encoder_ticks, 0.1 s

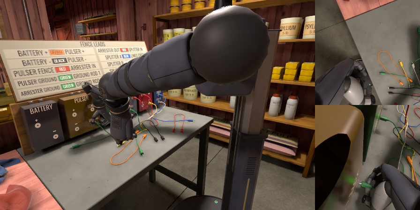R joints 65 11 -80 56 -129 89 12, 650 -123 59, 56 10 -82, -62 -61 -49, 1, tips 17 35 106, 19 57 108, 7 45 63, -10 43 56, -22 42 51. L joints 95 69 -113 117 -75 57 -74, 408 190 193, -27 -83 -48, -28 -41 87, 17, tips 17 -25 107, 17 -69 108, 7 -44 75, -10 -41 66, -21 -39 59. Torso joints 783. Base. Camera 294 769 471, 2 -95 -31, -100 -1 -2
2785,2172,1138,2684,585,3064,2185,1,17,35,106,19,57,108,7,45,63,-10,43,56,-22,42,51,3132,2828,763,3380,1193,2701,1211,17,17,-25,107,17,-69,108,7,-44,75,-10,-41,66,-21,-39,59,783,0,0,2048

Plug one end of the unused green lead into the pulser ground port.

2788,2156,1134,2651,570,3065,2215,0,21,55,93,23,37,94,7,45,63,-10,43,56,-22,42,51,3132,2825,763,3377,1193,2701,1212,17,17,-25,107,17,-69,108,7,-44,75,-10,-41,66,-21,-40,59,783,0,0,2048
